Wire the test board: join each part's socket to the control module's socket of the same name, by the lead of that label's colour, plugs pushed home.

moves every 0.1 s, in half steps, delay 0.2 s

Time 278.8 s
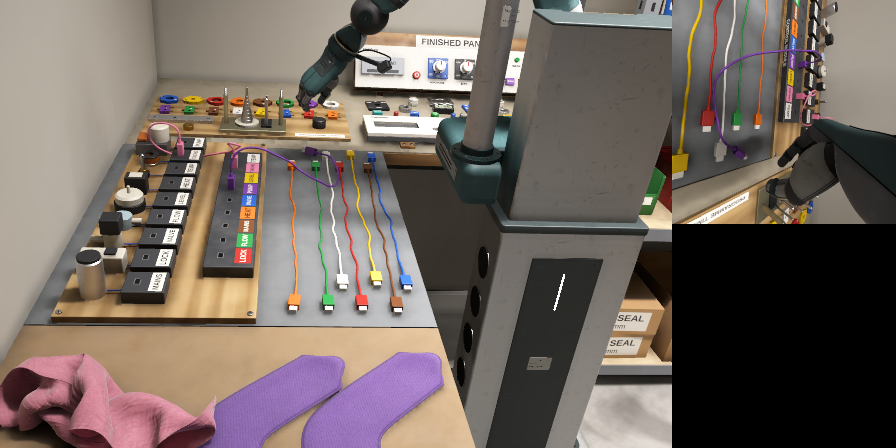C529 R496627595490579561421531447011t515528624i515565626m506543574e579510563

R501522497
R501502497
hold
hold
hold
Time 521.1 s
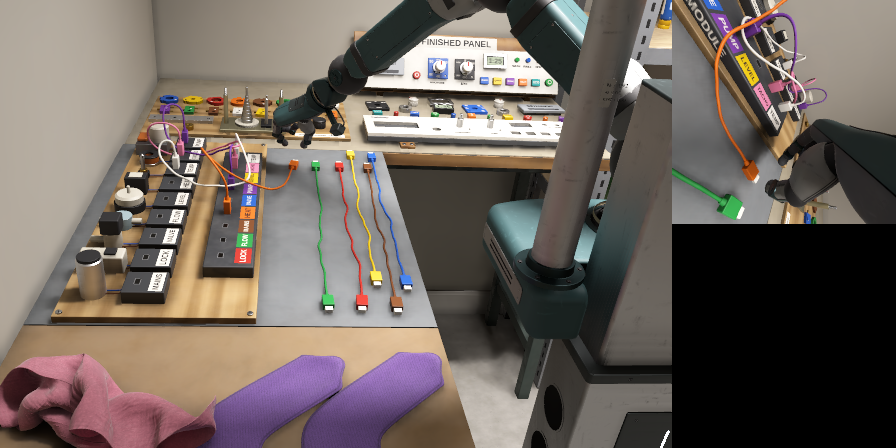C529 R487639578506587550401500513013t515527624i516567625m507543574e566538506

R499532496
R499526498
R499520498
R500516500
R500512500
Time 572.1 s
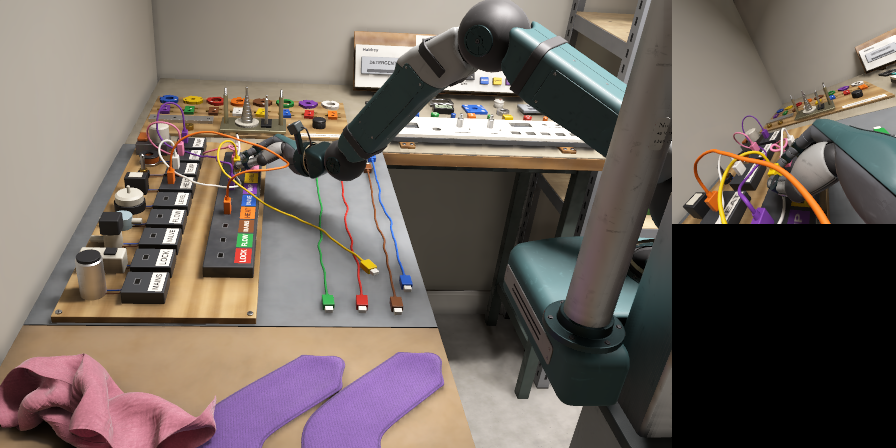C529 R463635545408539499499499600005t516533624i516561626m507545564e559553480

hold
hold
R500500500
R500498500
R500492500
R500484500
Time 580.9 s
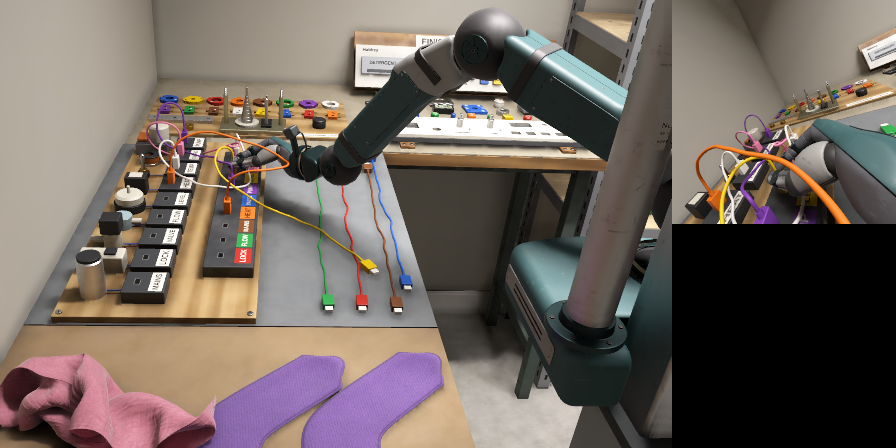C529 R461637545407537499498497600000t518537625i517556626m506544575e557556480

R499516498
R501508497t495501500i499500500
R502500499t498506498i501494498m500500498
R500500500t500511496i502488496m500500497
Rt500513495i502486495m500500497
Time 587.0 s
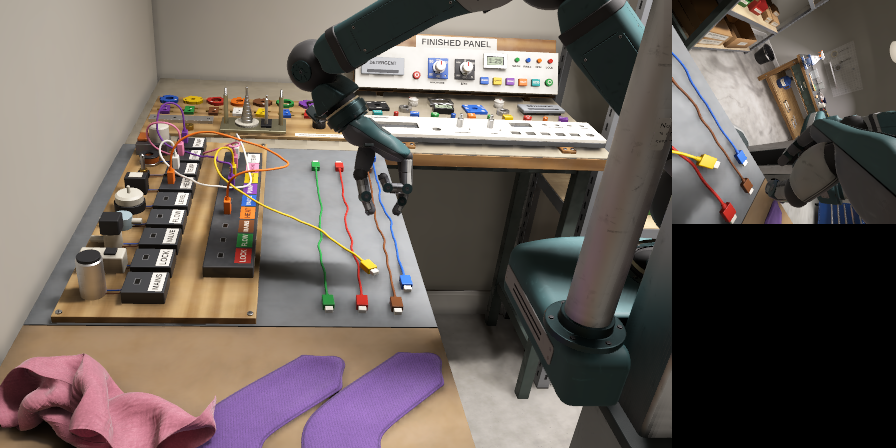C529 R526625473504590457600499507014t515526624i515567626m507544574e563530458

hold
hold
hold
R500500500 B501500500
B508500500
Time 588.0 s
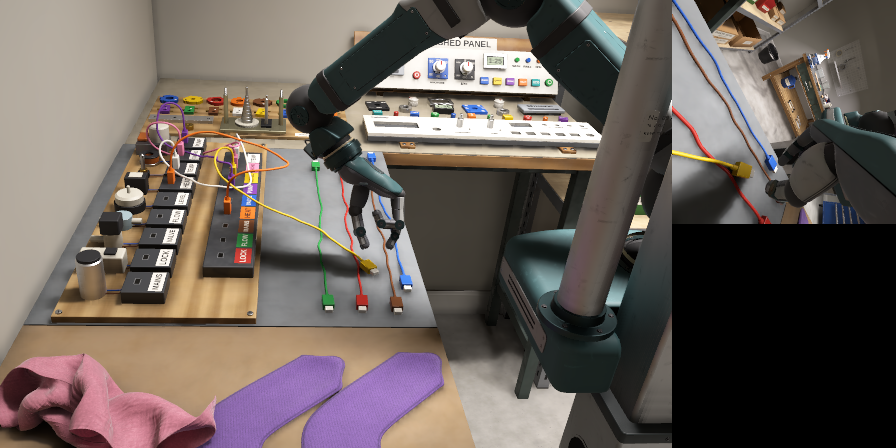C529 R526637481503591458600500507014t515526624i515567626m507544574e560534467

B561500500
B557500500
B550500499
B539500500
B525500500
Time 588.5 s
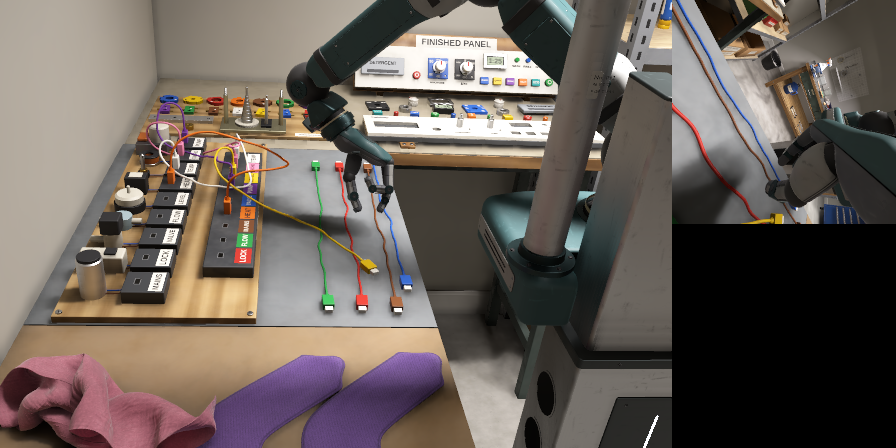C529 R524637513503590457600500507014t515526624i515567626m507544574e558534499

B511500500
hold
hold
R501500478500494500500 B501500500
R499500458498488501500
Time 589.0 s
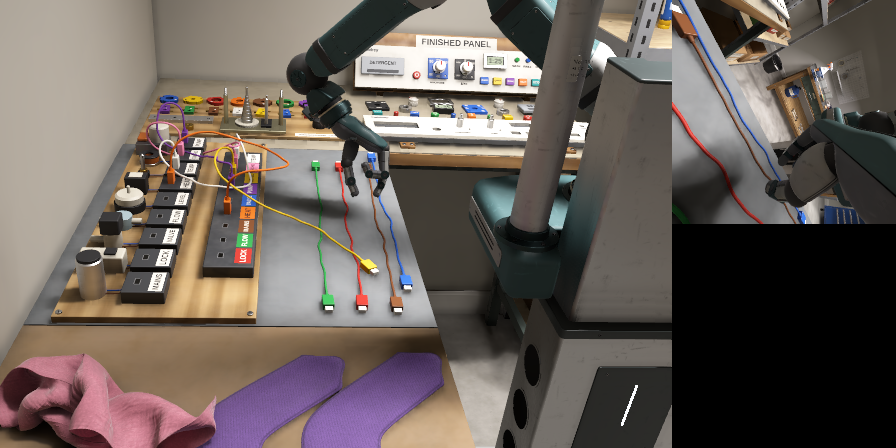C529 R523637524503590457600500507014t515526624i515567626m507544574e557534511

R500498430497480499500
R499498411496472500500
R498500403496468500500
R499500404496468500500
R502498406495468498500
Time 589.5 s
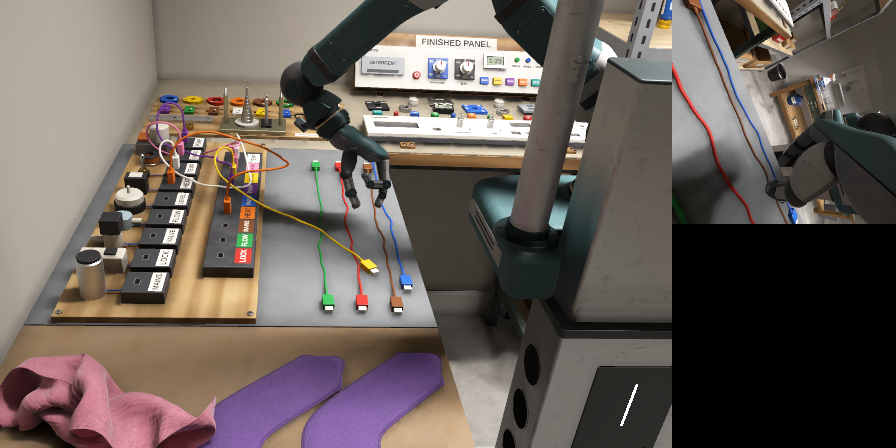C529 R523637508511589457597500524014t515526624i515567626m507544574e556531499

R500498408495468498500
R499500422496474500500
R500500442497480499500
R502500470497488499500
hold
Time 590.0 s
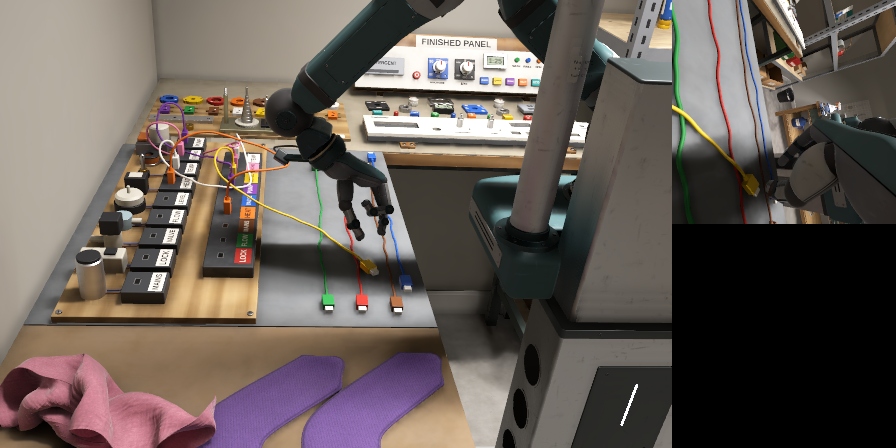C529 R524637485523588459588500548014t515526624i515567626m507544574e554530486

hold
hold
hold
hold
R499510503
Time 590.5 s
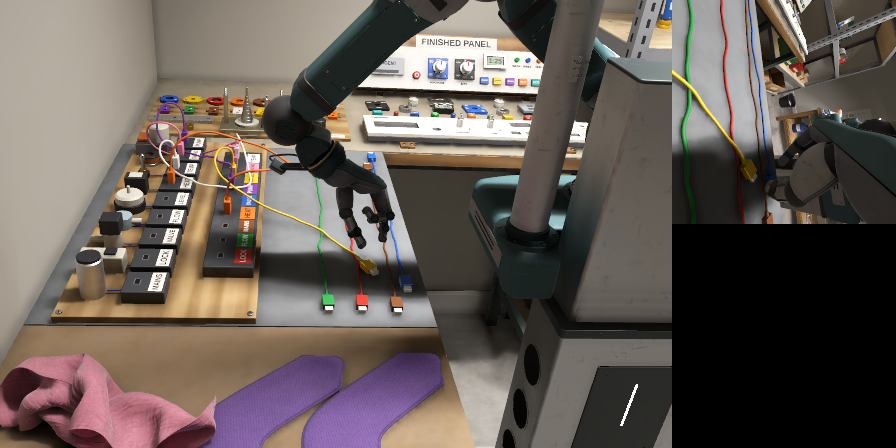C529 R524637481526587459585500553014t515526624i515567626m507544574e554530484

R498522505500502500500
R495534508
R495540510498502501500
R498534507
R499526503
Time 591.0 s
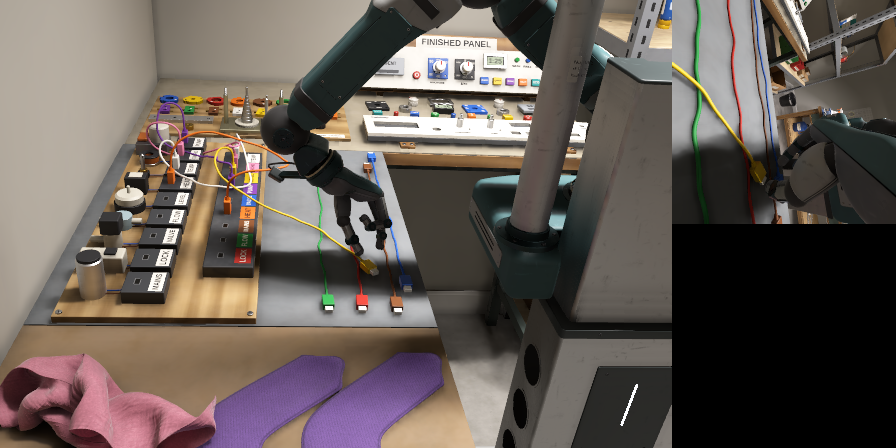C529 R523643483526587458586500552014t515526624i515567626m507544574e551534485

R500520500
R500516500
R500512500
R500508500
hold
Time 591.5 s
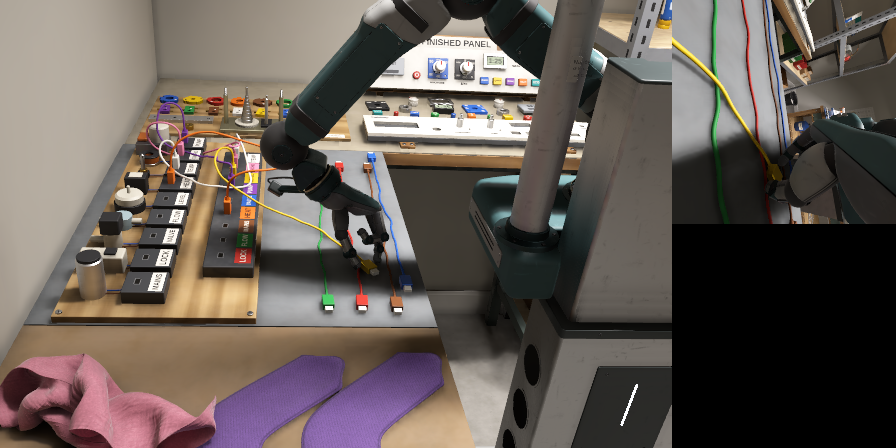C529 R523649483525587458586500552014t515526624i515567626m507544574e548537485

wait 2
Rt500505500i500494500
hold
Rt501505500i501493500
Rt501505500
Rt501505500i500499499
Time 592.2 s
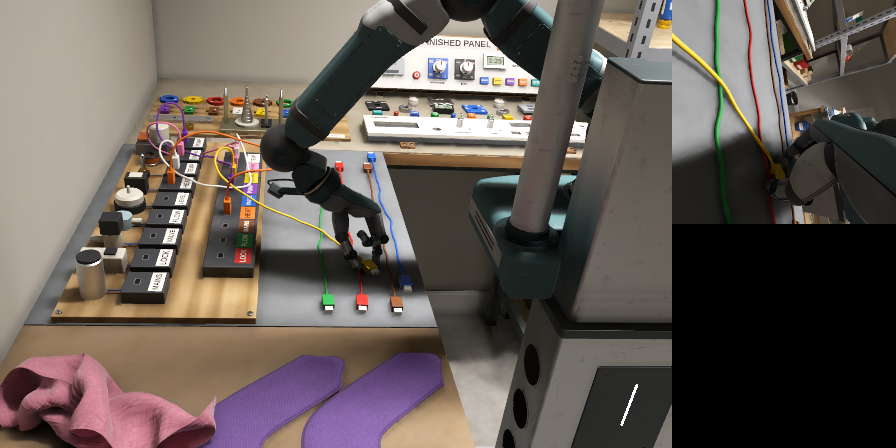C529 R523649483525587458586500552010t514529624i515564626m507544574e548537485

Rt501506500
Rt501506498i501492498m500500499
Rt501510497i502487497m500500497
R502502499t502512496i503485496
Rt501508498i501490498m500500497
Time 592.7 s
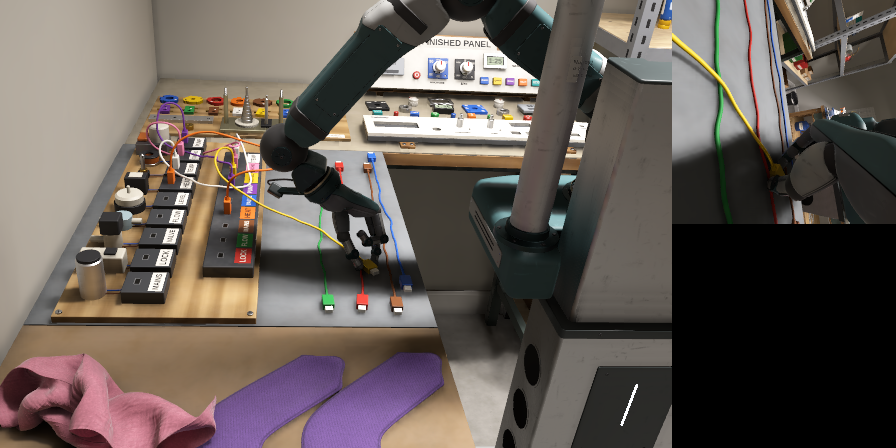C529 R523649483525587458586500552006t514532625i515561626m507544574e548537485

Rm500500497
Rt501510497i501489497m500500497
Rt501512497i502487496m500500497
R500496500t502515496i503485495m500500497
R500488500t502516495i503483494m500500497
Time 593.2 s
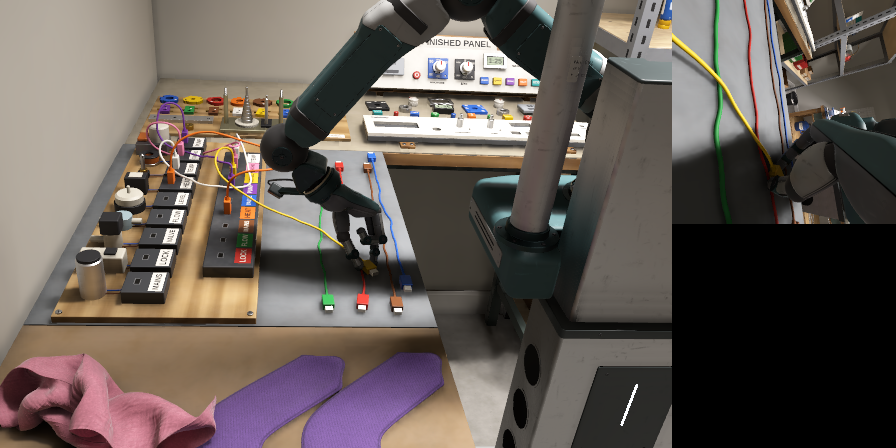C529 R523649483525587458586500552005t515532625i515560626m507544569e548537485

R500480500t502515496i503485495m500500497
R500474500t501510497i501489496m500500497
R502476499t501509498i501490497m500501498
hold
R500496500
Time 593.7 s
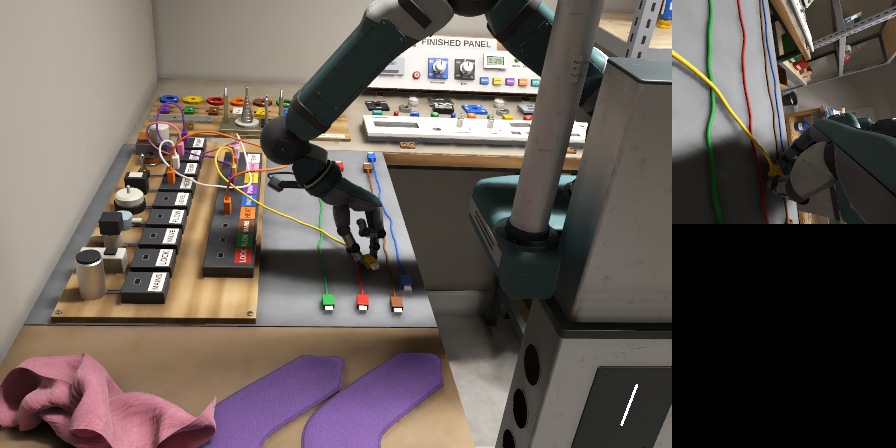C529 R523645483525587458586500552005t515532625i516559626m507544564e550534485

hold
hold
R500496500
R500488500
R500476500
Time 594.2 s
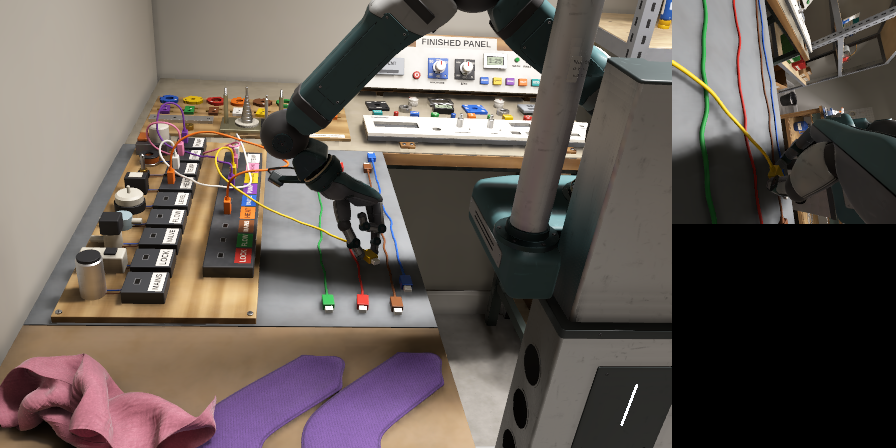C529 R523644483525587458586500552006t514531625i516559626m507545564e551534485

R499466503
R487454517500504500500
R474450535500510500500
R458458554499514498500
R446468567499518498500m500499501
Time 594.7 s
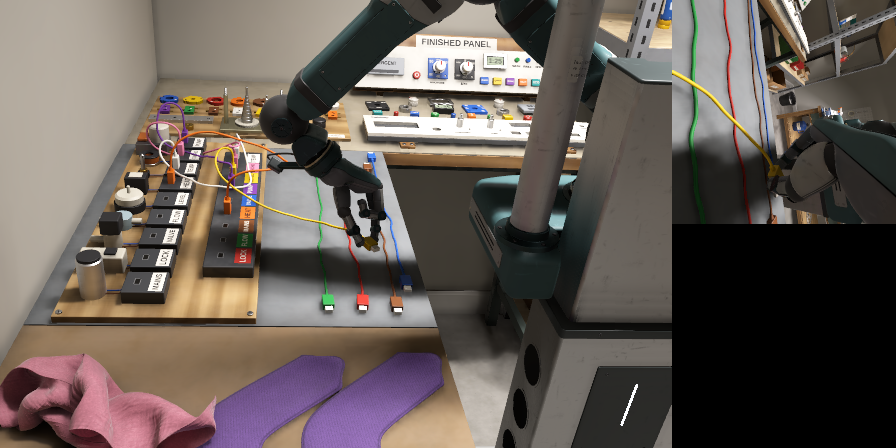C529 R522636484524587457586500550006t514531625i516559626m507545564e553531486

R440474575500518500500t501511497i501489497
R440476575500518500500t501512496i502488496m500500499
R441476573500516500500t501514496i502486495
R443476570500514500500t502515495i503484494
R450480561501512502500t502517495i503484494
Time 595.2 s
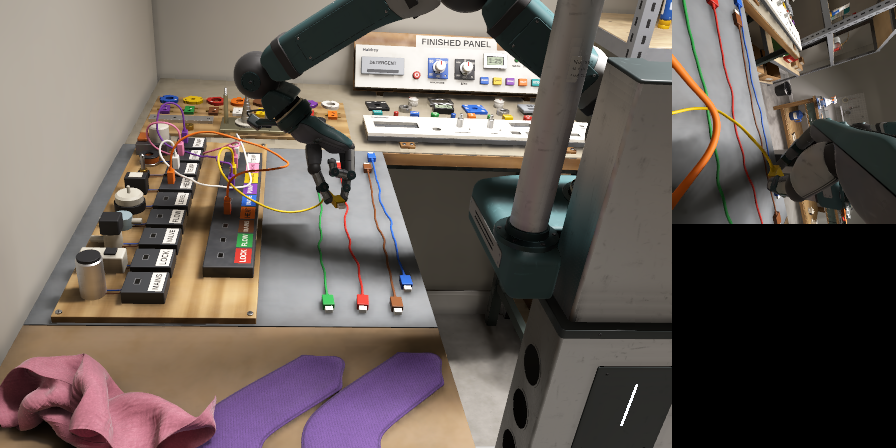C529 R507627502518587454593500537005t514532625i516559626m507544564e549538497

R462484548501508502500i503483494
R480490527500504500500
hold
Rt502515496i501485495
Rt501510497i500490496
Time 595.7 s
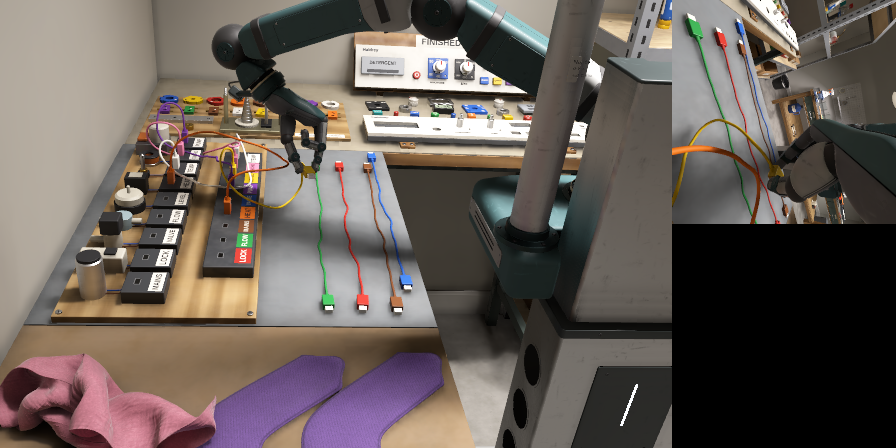C529 R496622516514587452596500528005t514532625i517559626m507545563e544549505

Rt501509498i500491497
Rm500500501
B496500500
B486500500
B471500501
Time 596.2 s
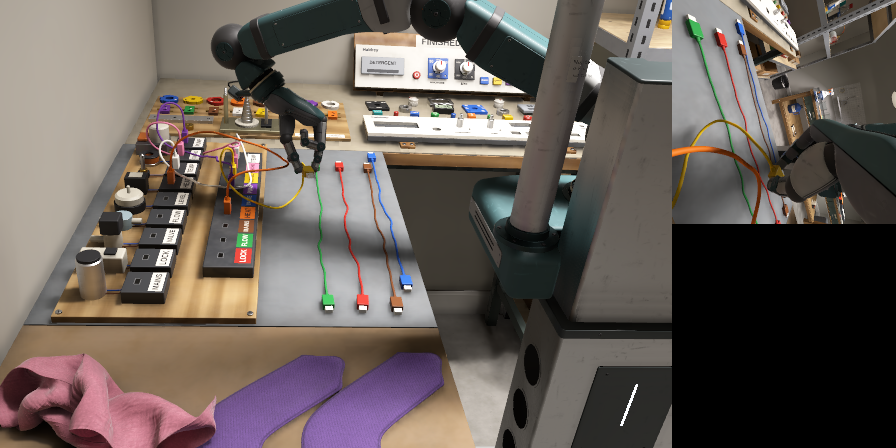C529 R496622516514587452596500528006t514531625i516559626m507545563e544550504

B458500501
B448500501
B443500501
B441500501
B444500501
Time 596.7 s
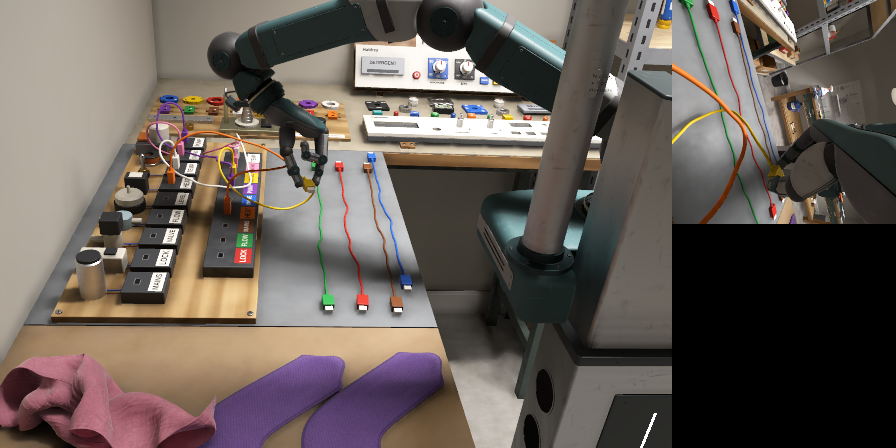C529 R497622496514587452596500528006t514531625i515560626m507545564e545550481

B451500501
B462500500
B476500500
hold
hold
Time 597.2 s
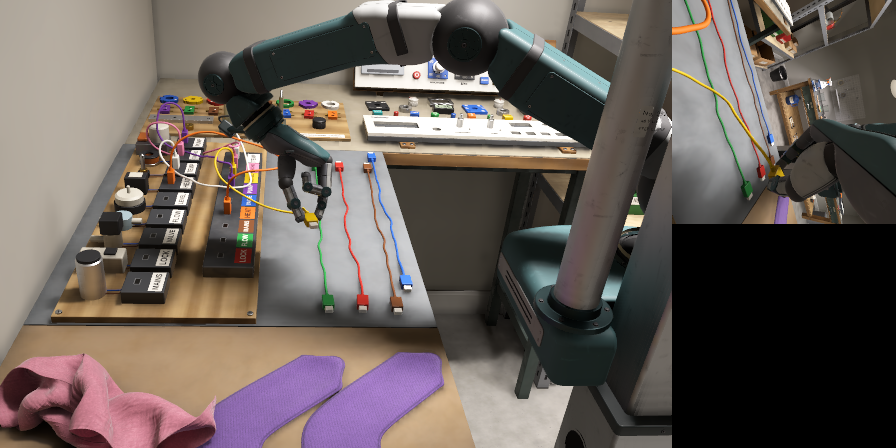C529 R498622470514587453596500528006t514531625i515560626m507545564e547549458

B500500500
hold
R500498496
hold
hold
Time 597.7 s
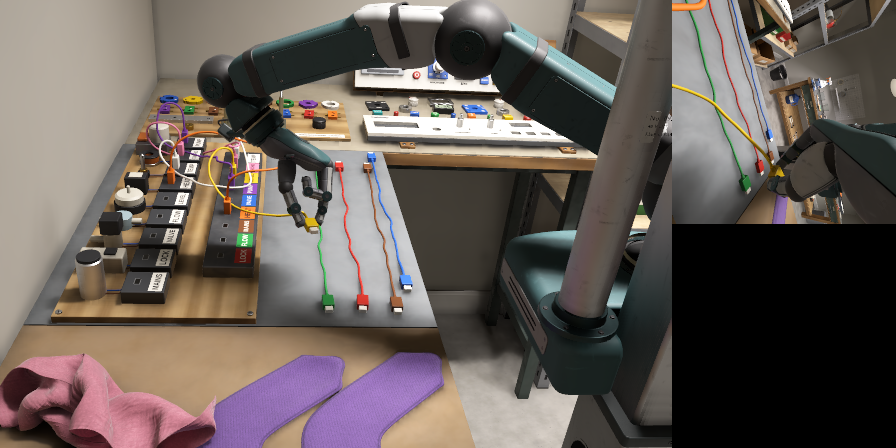C529 R498622468514587453596500529006t514531625i515560626m507545564e547549457

R506498515500502504500
R513496540499506513500
R522492573500510523500
R531488595500512530500i502490497
R532488605504512533500t501511497i502488497
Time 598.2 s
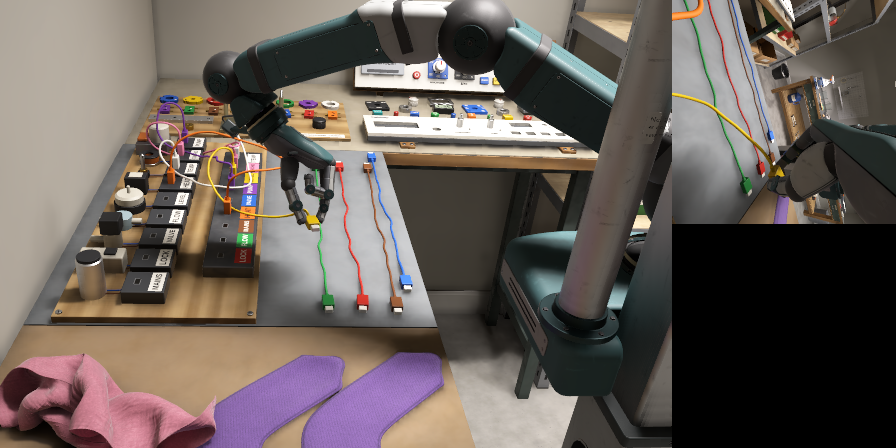C529 R499622472510587452596504527006t514531625i515560626m507545564e549547459

R533488607506510534500t501513496i502487496
R532488603508508533500t501514496i502486495m500500499
R530488604512508532500t502516495i503484494
R530488604514508531500t502517495i503483494
R530488604515506531500
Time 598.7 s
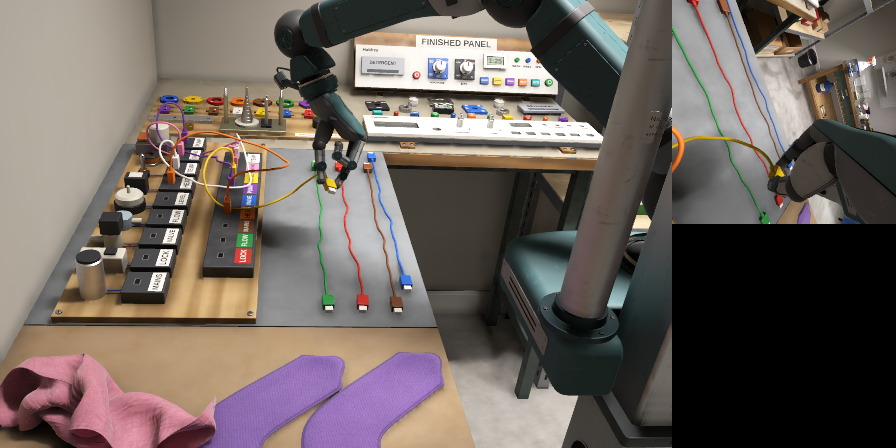C529 R507619501479587455593532518005t514532625i516559626m507545564e564534471

R529488602517506528500
R527490603520504527500
R527490603522502526500
R527490603523502523500
R528490605525502523500
